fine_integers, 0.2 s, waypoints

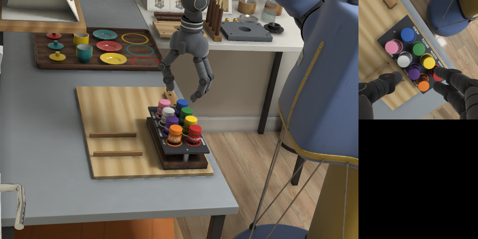R 548 203 206, -2 2 -100, -87 49 3, 59, tips 0 -41 176, 15 40 178, -15 40 178. Base. Camera 728 1701 960, -10 -86 -49, -99 4 13
54823,20270,20625,15743,-27077,-426,5863,0,-4136,17634,1517,3986,17786,-1517,3968,17756,0,0,0

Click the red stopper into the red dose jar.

56580,18004,22213,15746,-27081,-50,5915,0,-4117,17638,1517,4005,17776,-1517,3997,17748,-2,9,-1
